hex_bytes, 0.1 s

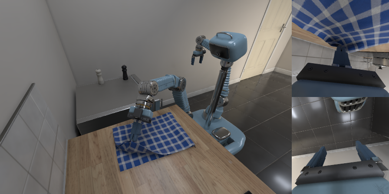R 504 473 1327, 0 100 0, -91 0 -41, 94. L -65 434 358, -29 61 -74, 93 0 -37, 2. Camera 1405, -2 55 83, 100 4 0

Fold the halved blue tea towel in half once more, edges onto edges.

8008008008008008000007997FE8627FD7CC805FFF
